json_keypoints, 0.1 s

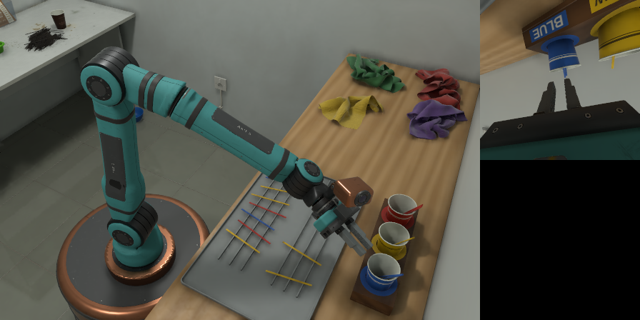R 731 336 139, 92 8 -38, -9 100 -1, 19. Camera 1030 -277 977, -59 46 -67, 61 79 0
{"arm": {"points": [620.3, 326.2, 183.9, 732.7, 316.8, 138.7, 729.2, 355.3, 138.4]}}

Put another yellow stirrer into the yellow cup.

{"arm": {"points": [612.9, 314.1, 193.1, 715.3, 307.8, 127.9, 710.4, 346.2, 127.9]}}
